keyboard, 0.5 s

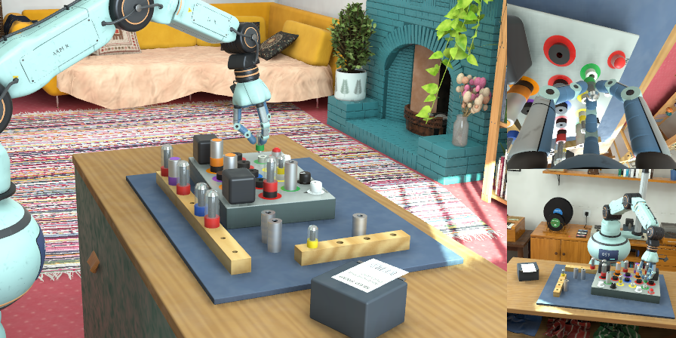R 23 521 1869, 20 98 -1, 98 -20 -4, 15, tips 0 -15 146, 14 8 147, -14 8 146. Base. Camera 646, 0 31 95, 100 -1 0

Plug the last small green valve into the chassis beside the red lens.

> d7 r1 w2 i1 q1 j1 x15
